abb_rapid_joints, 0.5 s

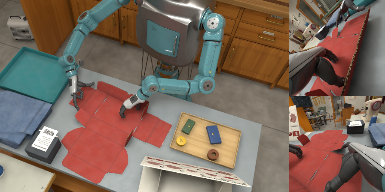R joints 51 40 -47 69 98 -48 10, 586 -191 37, -20 72 -66, 98 15 -13, 96, tips 15 -36 106, 18 133 104, 5 40 64. L joints 45 19 -50 97 27 -70 21, 529 44 18, 2 -1 -100, -85 52 -2, 68, tips 15 -6 124, 21 -88 125, 4 -89 125. Torso joints 281. Base. Camera 1208 497 1337, -50 -28 -82, -52 85 3
T_ROB_R: MoveAbsJ [51.0,39.5,-47.2,68.7,98.0,-48.4,9.6], vmax, fine, tool0;
T_ROB_R: g_MoveTo 96.0;
T_ROB_R: Set_thumb [15.1,-36.5,106.3];
T_ROB_R: Set_index [18.5,133.3,104.1];
T_ROB_R: Set_middle [5.1,39.7,64.0];
T_ROB_L: MoveAbsJ [45.1,19.0,-50.3,96.7,27.1,-69.8,21.1], vmax, fine, tool0;
T_ROB_L: g_MoveTo 67.7;
T_ROB_L: Set_thumb [14.9,-5.9,124.5];
T_ROB_L: Set_index [20.9,-88.4,125.3];
T_ROB_L: Set_middle [4.0,-88.7,125.1];
Set_torso [281.4];
Set_base [0.0,0.0,0.0];

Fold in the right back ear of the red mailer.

T_ROB_R: MoveAbsJ [66.8,31.6,-59.3,65.3,87.3,-59.8,21.7], vmax, fine, tool0;
T_ROB_R: Set_thumb [15.2,-36.2,106.9];
T_ROB_R: Set_index [21.0,130.2,107.1];
T_ROB_R: Set_middle [5.1,39.7,63.9];
T_ROB_L: MoveAbsJ [43.5,19.2,-50.6,96.1,25.6,-67.2,21.6], vmax, fine, tool0;
T_ROB_L: g_MoveTo 55.4;
T_ROB_L: Set_thumb [22.9,-12.6,125.1];
T_ROB_L: Set_index [20.9,-88.7,125.3];
T_ROB_L: Set_middle [3.9,-88.8,125.1];
Set_base [0.0,-0.1,0.0];
